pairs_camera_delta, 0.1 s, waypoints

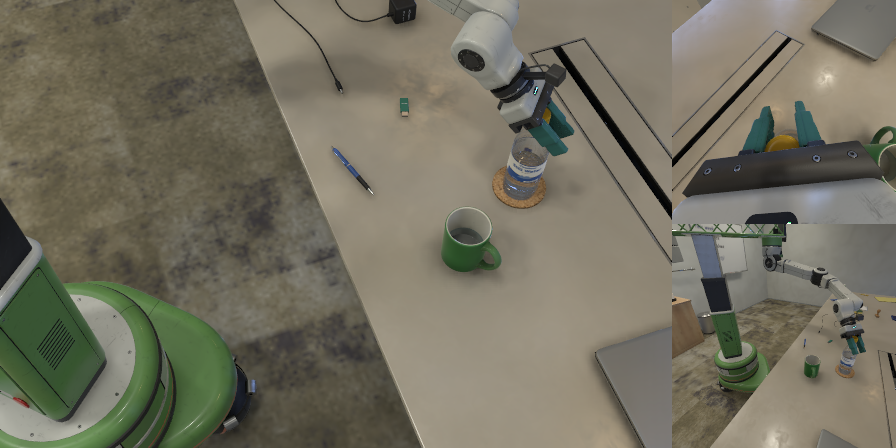R 377 -143 1342, 67 62 40, -40 76 -50, 32. Camera 1233, -1 -54 -84

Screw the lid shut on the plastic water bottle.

position x=+0 y=+9 z=+28 rotation rx=+0.4 ry=+1.1 rz=-0.2 grip=-9
